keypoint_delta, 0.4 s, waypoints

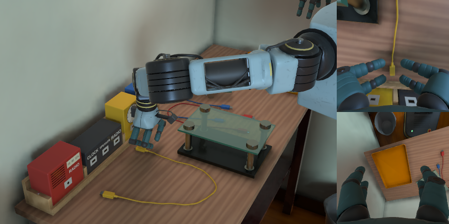R 510 521 1534, 0 100 0, -70 0 -71, 112, tips 19 -66 131, 19 66 131, -19 66 131, -19 -66 131. L -53 792 1096, 2 100 -1, -41 0 -91, 25, tips 19 21 109, 19 -21 109, -19 -21 109, -19 21 109. Base. Camera 1599, 0 52 85, 100 -1 0

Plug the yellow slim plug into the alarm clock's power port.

R500500500500500500500500500 L499536501500499501502499499t500500500i500500500m500500500r500499500 B500500500
